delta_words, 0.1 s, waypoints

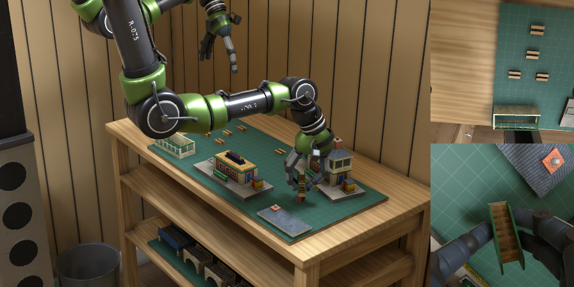R 197 789 1401, -21 98 0, -98 -21 1, 15, tips 0 -16 145, 12 16 146, -12 16 146. L 3 646 1889, 0 100 0, 59 0 -81, 126, tips 0 75 145, 12 -73 147, -12 -73 147. Base. Camera 862, -1 44 90, 100 1 0

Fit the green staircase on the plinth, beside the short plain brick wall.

R left 63 up 41 away 64 tipaway 1 cw 44 close 14t500506498i500495499m500495499 L left 1 down 1 tipaway 0t500500500i500501500m500500500 B499500500
